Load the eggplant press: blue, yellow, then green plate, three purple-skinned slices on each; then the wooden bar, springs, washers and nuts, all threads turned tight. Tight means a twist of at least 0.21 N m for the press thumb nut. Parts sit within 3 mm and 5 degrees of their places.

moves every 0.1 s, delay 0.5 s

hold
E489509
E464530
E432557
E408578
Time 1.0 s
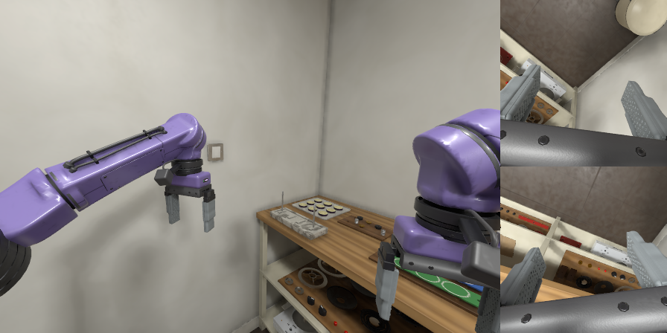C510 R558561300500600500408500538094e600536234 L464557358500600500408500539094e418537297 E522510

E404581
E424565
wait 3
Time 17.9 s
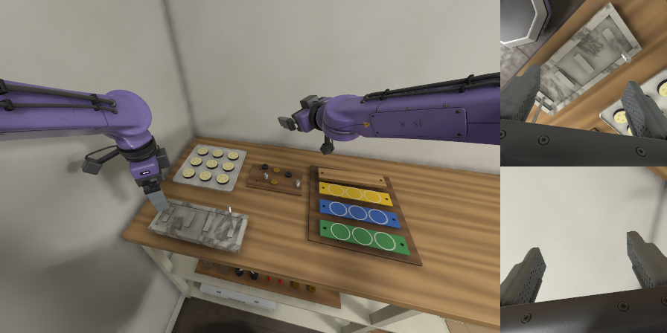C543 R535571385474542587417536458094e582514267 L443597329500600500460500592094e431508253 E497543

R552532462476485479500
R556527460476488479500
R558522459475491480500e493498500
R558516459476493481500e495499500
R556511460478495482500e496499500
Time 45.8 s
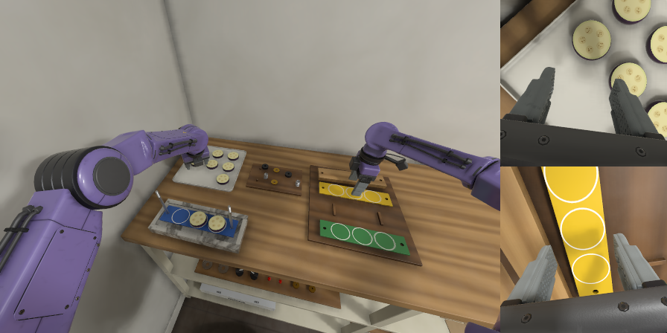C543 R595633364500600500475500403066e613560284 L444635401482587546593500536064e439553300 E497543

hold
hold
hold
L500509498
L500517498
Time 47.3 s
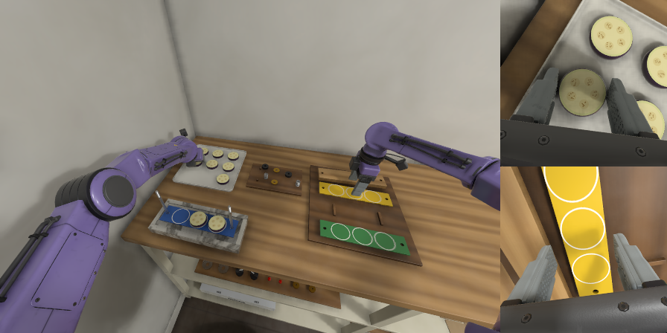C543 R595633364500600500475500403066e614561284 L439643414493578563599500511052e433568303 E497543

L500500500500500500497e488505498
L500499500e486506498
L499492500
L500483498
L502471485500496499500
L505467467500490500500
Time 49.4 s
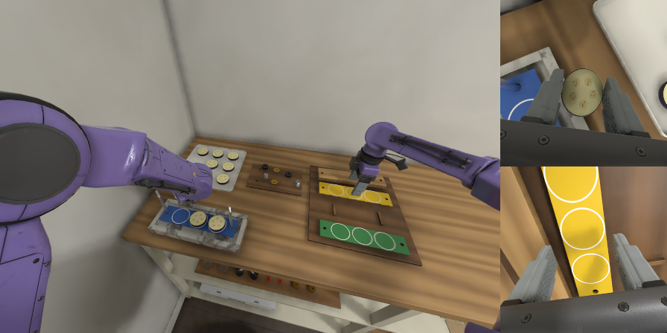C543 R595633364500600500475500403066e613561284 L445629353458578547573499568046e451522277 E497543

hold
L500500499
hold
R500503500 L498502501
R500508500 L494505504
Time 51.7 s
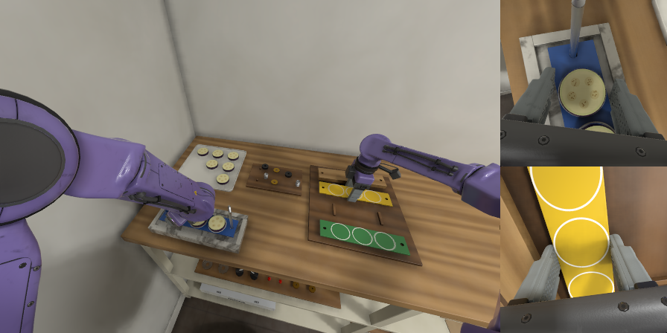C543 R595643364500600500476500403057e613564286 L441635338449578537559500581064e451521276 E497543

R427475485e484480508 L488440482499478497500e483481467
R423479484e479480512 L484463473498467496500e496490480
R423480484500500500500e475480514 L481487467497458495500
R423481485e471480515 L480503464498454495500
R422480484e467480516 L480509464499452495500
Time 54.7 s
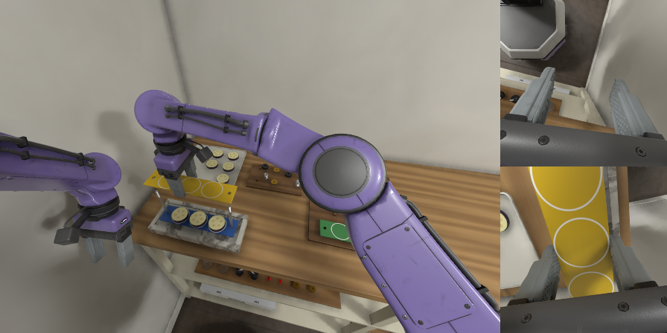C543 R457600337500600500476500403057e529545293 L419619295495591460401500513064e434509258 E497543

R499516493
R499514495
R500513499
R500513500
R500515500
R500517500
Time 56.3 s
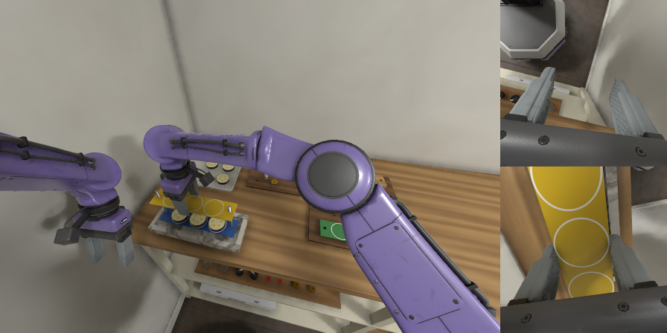C543 R456617334501600499477500403057e529549296 L419619295495591460401500513064e434509258 E497543

R500522500
R500537500
R500544500
R500541500
R500531500
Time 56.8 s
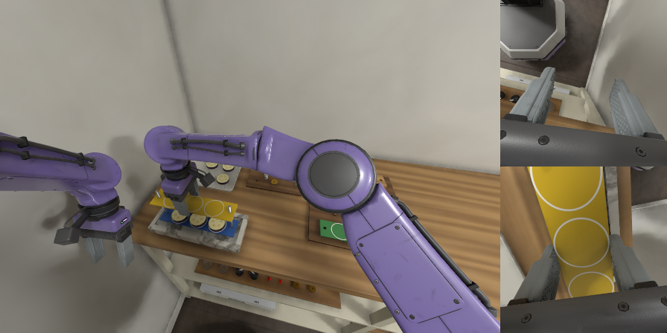C543 R456617334501600499477500403057e529548296 L419619295495591460401500513064e434509258 E497543

R500517500
R501508499500500500510
R500502500500500500509
hold
R500500500
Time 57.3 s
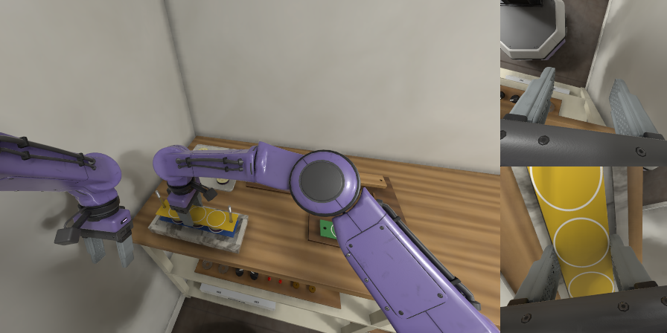C543 R456632334501600499477500403057e529555298 L419619295495591460401500513064e434509258 E497543

hold
hold
R500498500
R500491500
R500481500
R500462500e505484497
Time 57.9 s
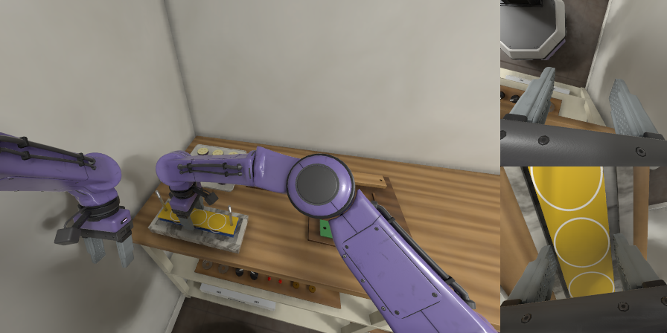C543 R456635334501600499477499403066e528557298 L419619295495591460401500513064e434509259 E497543

R501445500e506478495 L500498500
R503430500e508472492 L500492500
R509426499e511469491 L501482501
R526437497 L505467508502502500500
R547454495500500500500 L511457519505505499500
R566479494 L522463539509510499500e511496489
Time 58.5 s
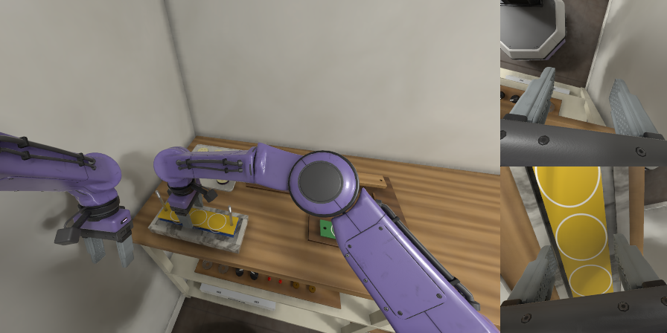C543 R456630333501600499477500403066e529554298 L419619295495591460401500513064e434509258 E497543

R577499493 L533477556513513498500e510502505
R581513493e578485501 L540492569515516496500e508507519
R581519494e577492498 L542499575517517495500
R580520493e575498494 L542502576517518494500
R580520492e573501489 L543502575517518493500
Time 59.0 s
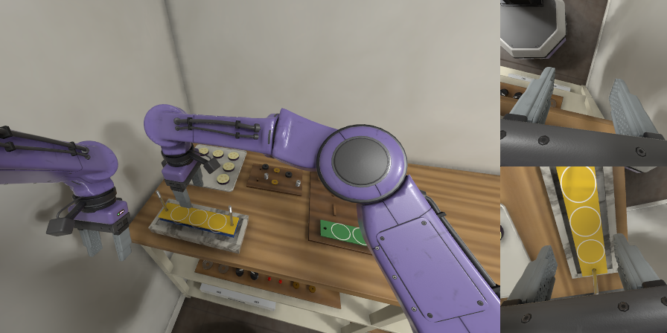C543 R463604333501600500477500403066e537541295 L420611297495592462401500515064e436507254 E497543

R581519491e572506484 L544501574517518492500
R582520491e570510480 L545500575517518491500
R582520492e569514475 L545500575517518490500
R581520492499501499500e567519471 L545500575516518489500
R581520492e564524467 L545501575515518489500
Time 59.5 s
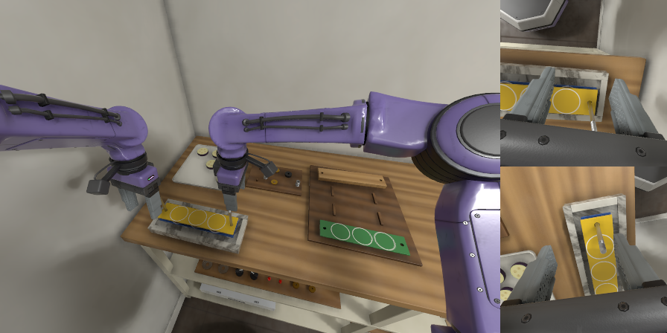C543 R494606330500600500477500403066e568534294 L434605323493598482407500536064e438510259 E497543

R581520492e562529463 L545502574515518488500
R581521492e559533458 L544508572514518488500
R581521492500500499500e554539455 L542517568513517488500
R581521492e549544451 L533537554510513490500
R580521492e543551450 L522556538507509492500
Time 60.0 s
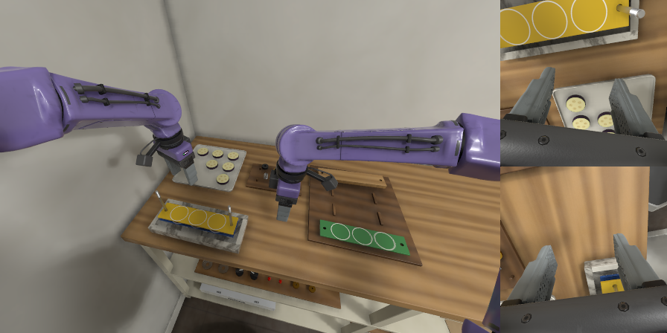C543 R527613327500600500476500403066e597537286 L453605353504600504419501558064e438518274 E497543

R575523492 L512570520
R567526492 L504571509503502498500
R547528494 L501559502
R526526496 L499543500
R510519498 L499525500
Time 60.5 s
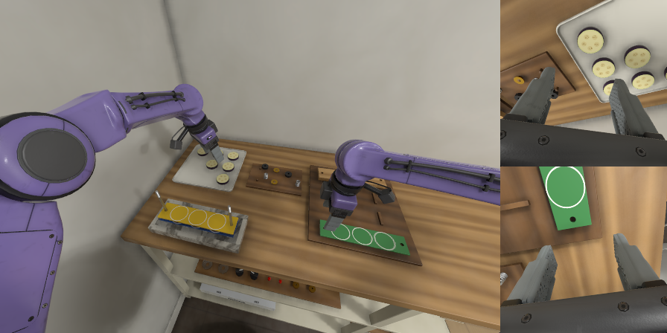C543 R560621324500600500476500403066e621552268 L471609381522596518436501576064e439537292 E497543

hold
hold
hold
hold
L500509499
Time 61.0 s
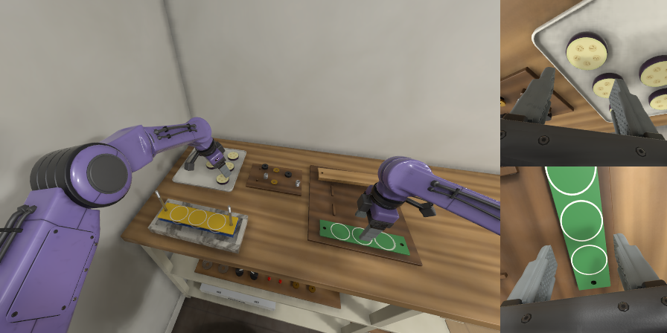C543 R584630322500600500476500403066e631570253 L474634386527594521439500579064e439552299 E497543

L499517498
L499522498
L500520499
L500513500
L500506500500500500481
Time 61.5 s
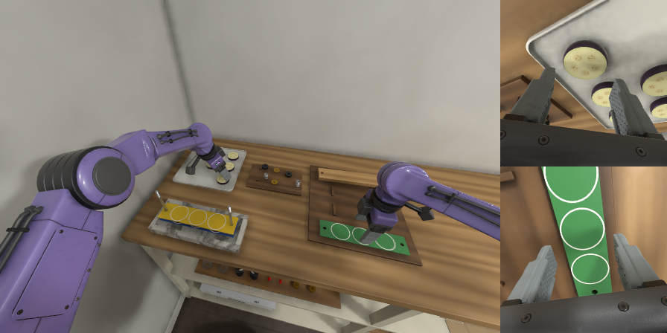C543 R585633322501600500476500403066e631570253 L474637386527594521439500579064e440553300 E497543

hold
hold
L500500500
L500498500
L500491499
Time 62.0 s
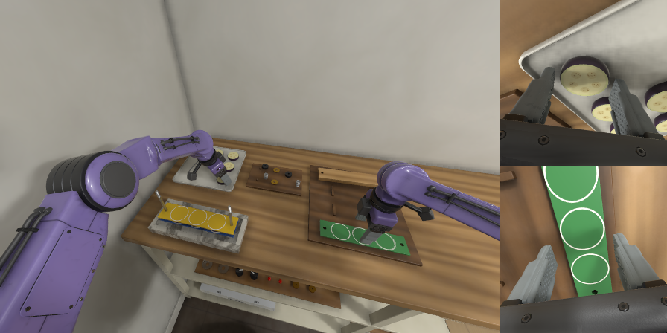C543 R585633321501600500476500403066e632570252 L474644386527594521439500579064e440557301 E497543

L500482495
L501476477500503500497
L502474454500506500500
L503475433500509500500
L503476421500510500500
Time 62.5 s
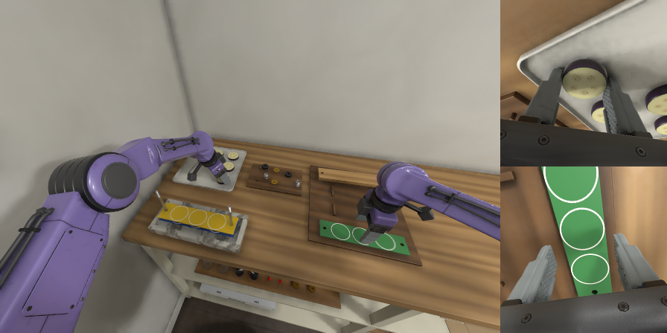C543 R585633321501600500476500403066e632570253 L474644386527594521439500579048e440557301 E497543

L504479416499510500500
L504480415499511500500
L504481417499510500500
L503482422499510500500
L502486437499508500500
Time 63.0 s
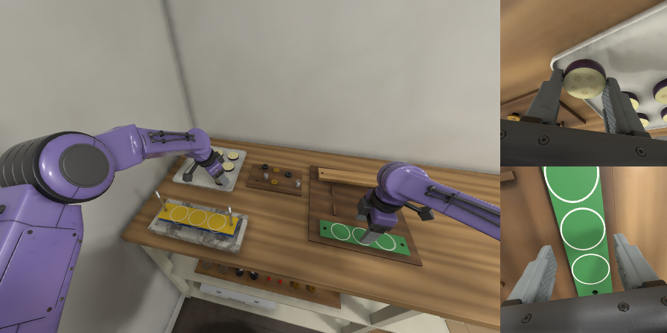C543 R585633321501600500476500403066e632570252 L474636375528594520443500582046e436542295 E497543

L502491454499506500500
L501495474
L501498489499502500500
L500500497
hold
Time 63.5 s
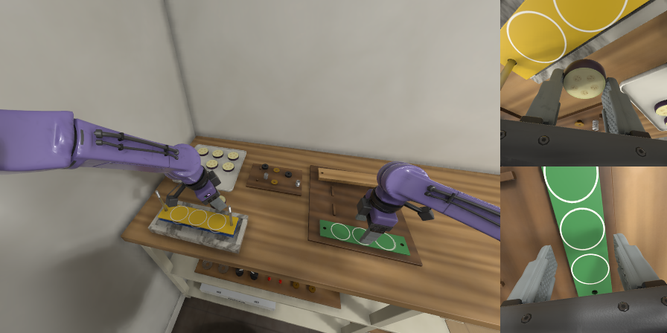C543 R585633321501600500476500403066e632570253 L475627342531594517454499589046e429521276 E497543

hold
hold
L499507500
L499514500
L499518500
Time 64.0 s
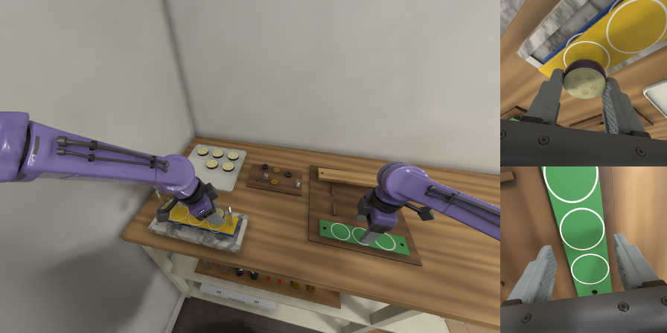C543 R585633321501600500476500403066e632570252 L476625330531594514459500591046e426516269 E497543

L499517499
L499511500
L499506499500500501518
L500502500
hold
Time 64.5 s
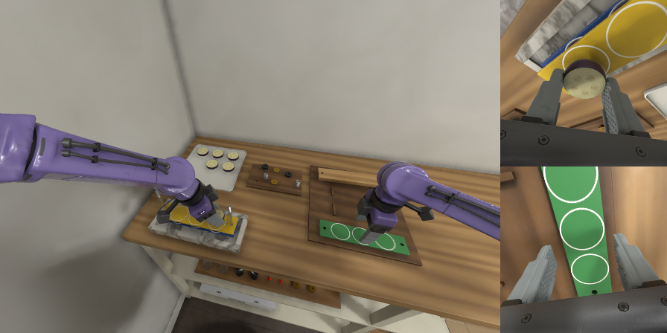C543 R585633322501600500476500403066e632570253 L476627330531594514459500591046e426517271 E497543

hold
L500498500
L500491500
L500483502499502501500
L499481512498511506500
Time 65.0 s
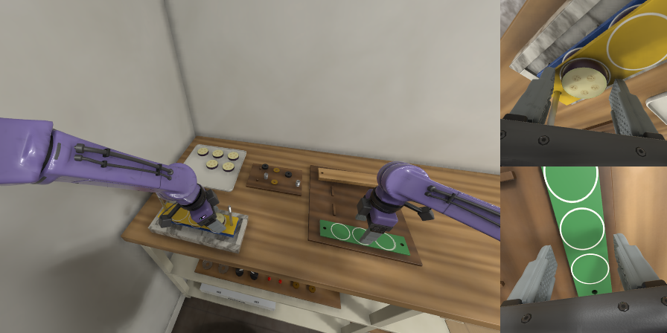C543 R585633321501600500476500403066e632570253 L475631330531594514459500591064e427519273 E497543

L499484525496522512500
L498494539495532518500e527519529
L497503548496537522500
L497509553498540524500
L497511554501541525500
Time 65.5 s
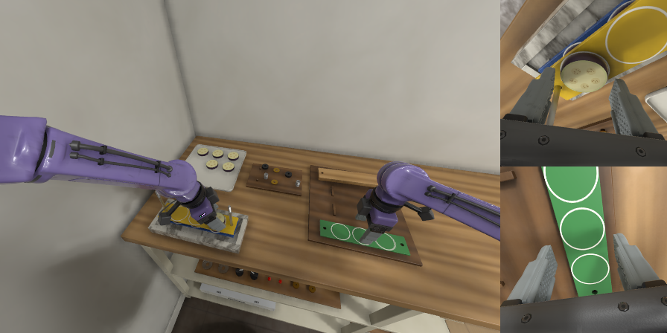C543 R585633321501600500476500403066e632570253 L475628330530594513460500592064e427518272 E497543

L497511555505542524500
L497511557508542524500
L497510559511542523500
L498510560514541522500
L500509561517542520500
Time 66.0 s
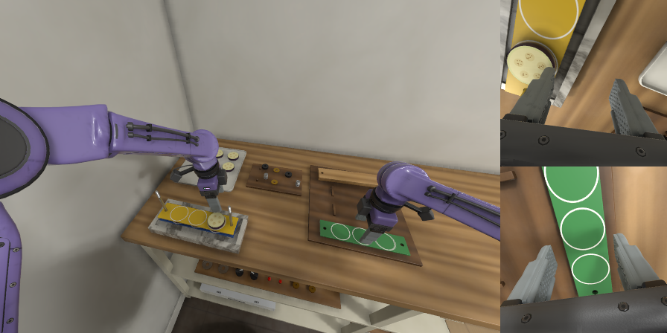C543 R585633321501600500476500403066e631570252 L474627347507600499506500600064e437525282 E497543

L501509562519542518500
L503508563521542515500
L504508562522542513500
L505507561523541510500
L507506556522539508500
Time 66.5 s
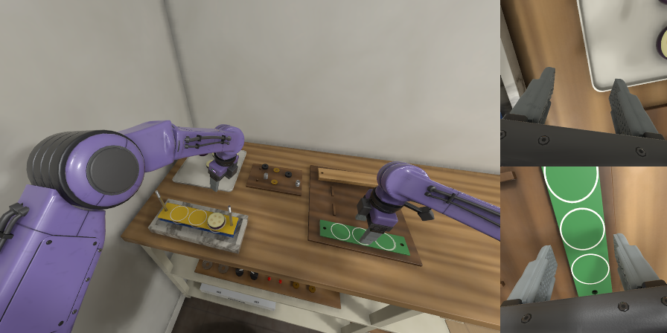C543 R585633321501600500476500403066e631570252 L473631370478596516561500579064e451541293 E497543

L506504545519531505500
L505503531514523503500
L503502517508513501500
L502501508504507500500
hold
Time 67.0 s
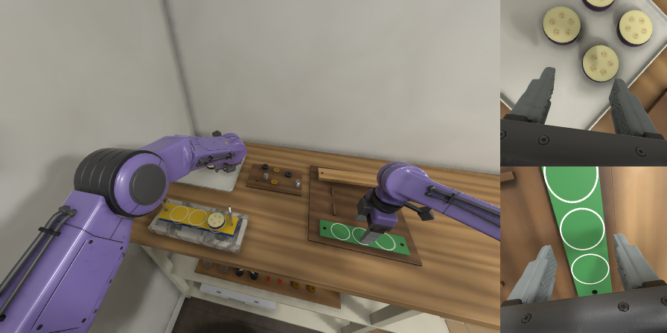C543 R585633321501600500476500403066e632570252 L475635396481581555595500533064e455551297 E497543

hold
hold
hold
hold
L499508499
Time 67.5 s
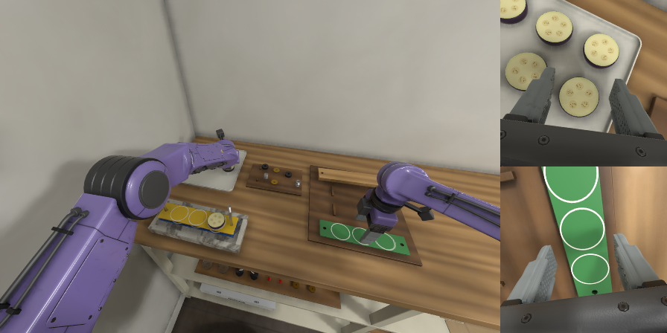C543 R585633321501600500476500403066e632570252 L477636406494571570600501507064e454556299 E497543

L499516498501500499500
L499521498
L500520498
L500513499
L500506499500500500481
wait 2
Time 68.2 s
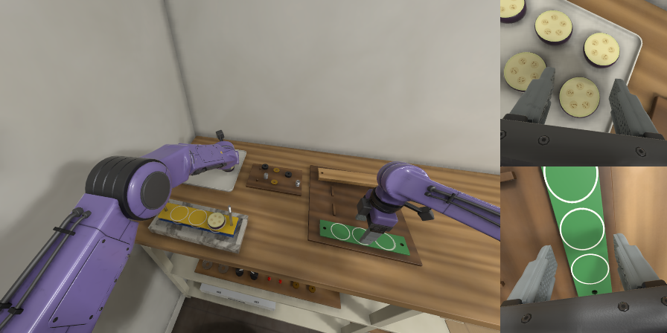C543 R585633322501600500476500403066e632570253 L476638406495571571600500507064e455557299 E497543

L500500500
L500499500
L500492500
L499483496500499500500
L496472481500497500497e499463488
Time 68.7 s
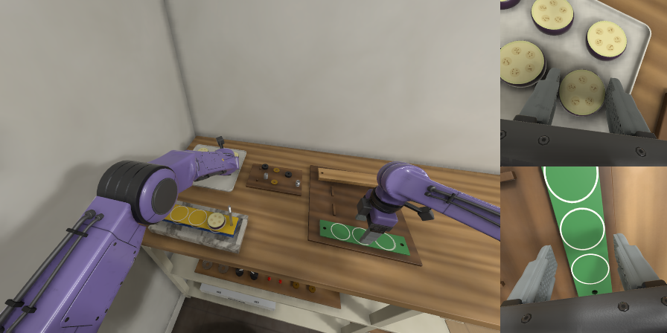C543 R585633321501600500476500403066e632570252 L477643406496570571600499507053e456560299 E497543

L492465461500494500500e502444477
L488463442500492500500e502432467
L485464430499490500500e496431461
L484466424499489500500e484436460
L484467423499489500500e474443460
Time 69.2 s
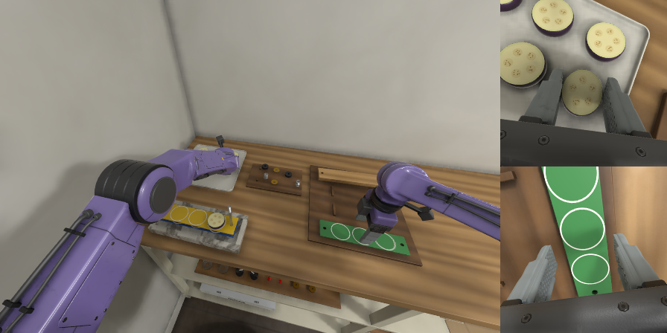C543 R585633321501600500476500403066e632570252 L476641405495570571600500507047e456558299 E497543

L485467423500490500500e473449457
L485466424500490500500e480453451
L485466423500490501500e488457444
L484468423499489501500e483463444
R500500500 L484474422499488501500e468471452
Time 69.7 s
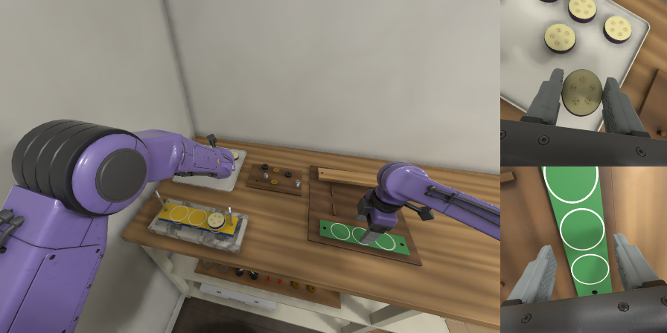C543 R584633322501600500476500403066e631570253 L472627384488571570598499518046e456533286 E497543

L484485424499489500500e455482468
L486511439499491500500e460497498
L490536459499494500500e475512526
L495546480e494519538
L499540492e505518533
